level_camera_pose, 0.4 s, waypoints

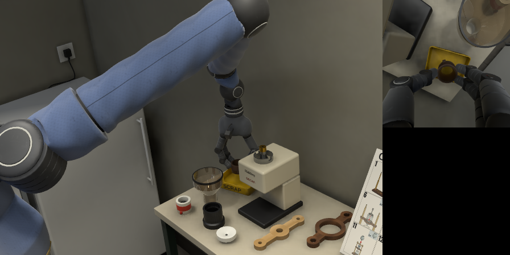R 49 915 1545, 0 100 1, -91 0 41, 37, tips 0 -30 176, 15 30 178, -15 29 178. Camera 1008, -5 45 89, 99 12 0
R512729636500600501409500541037t500500500i500500500m500500500

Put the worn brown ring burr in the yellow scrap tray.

R512734636500600501409500541022t500512497i500489497m500491498
